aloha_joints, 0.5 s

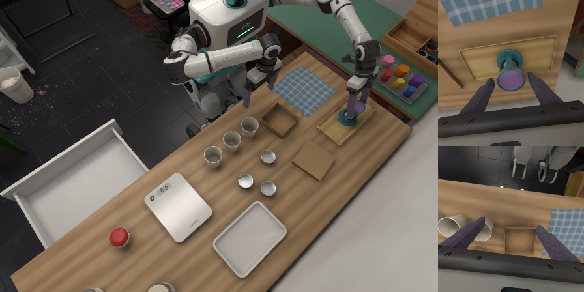R joints 126 39 -100 104 -60 97 -116, 404 -163 1036, 0 0 -100, 0 100 0, 128. L joints 115 7 -122 43 -64 74 -148, 693 131 998, 34 1 -94, -3 100 0, 84. Torso joints 281. Base. Camera 803 -734 1932, -33 30 -90, 65 76 1
[2.004, 0.119, -2.121, 0.749, -1.111, 1.286, -2.579, 0.66, 2.196, 0.684, -1.740, 1.808, -1.049, 1.685, -2.027, 1.00, 0.281, 0.000, 0.000, 0.000]

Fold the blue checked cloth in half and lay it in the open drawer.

[2.116, 0.179, -2.091, 0.916, -1.051, 1.419, -2.491, 0.45, 2.165, 0.378, -1.709, 1.750, -1.011, 1.564, -1.839, 0.57, 0.281, 0.000, 0.000, 0.000]
